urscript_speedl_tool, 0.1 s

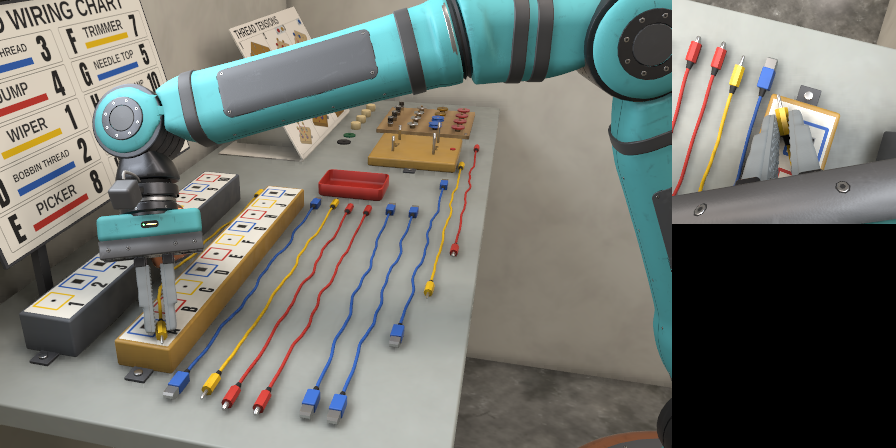R -195 405 635, 13 86 -50, -97 0 -25, 11. Base. Camera 455, 0 41 91, 100 0 0

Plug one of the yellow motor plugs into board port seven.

speedl(in_tool([0.034, 0.003, -0.083, -0.02, -0.09, -0.11]), a=5)
rq_move(255)
set_base([0.000, 0.000, 0.00])
